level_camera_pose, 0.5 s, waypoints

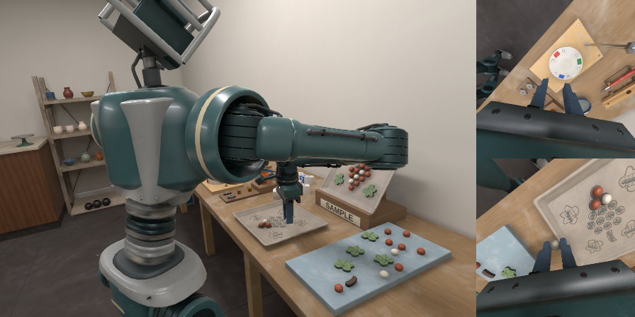R 125 439 812, -1 100 0, -12 0 99, 19. L -160 306 1369, 1 100 0, 53 -1 85, 30. Base. Camera 528, -2 27 96, 100 8 0
R531610453499600500488500599019 L460576592501600500553499585030 B500500500

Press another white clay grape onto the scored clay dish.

R521615481500600501461499592016
